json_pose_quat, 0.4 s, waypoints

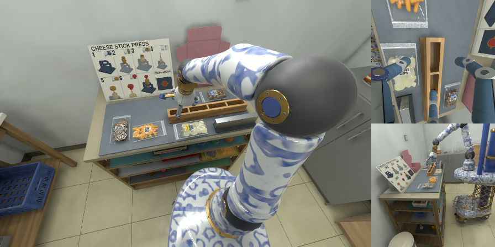R 473 189 926, 28 13 -95, 93 -26 24, 99, tips 0 -58 147, 50 29 147, -50 29 147. Base. Camera 11 154 1437, 58 2 -82, 4 -100 0
{"arm": {"position": [0.473, 0.189, 0.926], "rotation": [0.035, 0.780, 0.605, 0.153], "gripper": 0.099, "thumb": [0.000, -0.058, 0.147], "index": [0.050, 0.029, 0.147], "middle": [-0.050, 0.029, 0.147]}, "base": [0.000, 0.000, 0.000]}

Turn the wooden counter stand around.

{"arm": {"position": [0.510, 0.084, 0.918], "rotation": [0.012, 0.908, 0.419, 0.015], "middle": [-0.051, 0.029, 0.147]}}
